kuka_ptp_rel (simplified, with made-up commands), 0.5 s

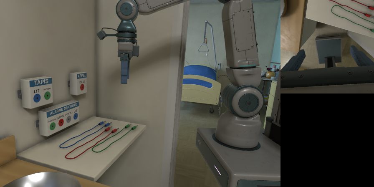R joints 5 7 4 105 0 68 -1, 481 -8 312, 0 0 -100, 0 -100 0, 110. Torso joints 506. Base. Camera 436 711 408, -1 -98 -20, -100 1 5

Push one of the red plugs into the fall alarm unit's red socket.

PTP_REL {A1 0.05, A2 0.87, A3 -0.96, A4 0.92, A5 -1.41, A6 -2.49, A7 5.07}
GRIP(70.0)
SET_base({forward 0.0, left 0.0, turn_left 0.05})
